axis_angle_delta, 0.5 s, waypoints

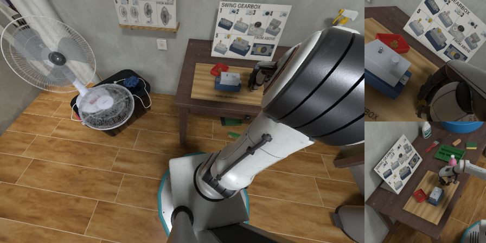R 479 -326 774, 0 0 -100, 95 -30 0, 9, tips 23 51 176, 34 81 178, 9 81 179, -14 58 85, -30 57 77. Camera 7 145 1307, 50 -8 -86, -15 -99 0

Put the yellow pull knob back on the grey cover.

position: 1.5 3.6 7.3; rotation: -0.23 -0.97 0.04 0.6; gripper: 0.0; thumb: 0.0 2.4 -0.9; index: -0.2 -1.3 -0.4; middle: -0.1 -1.2 -0.5; ring: -0.1 0.2 -0.6; little: 0.0 0.1 -0.4
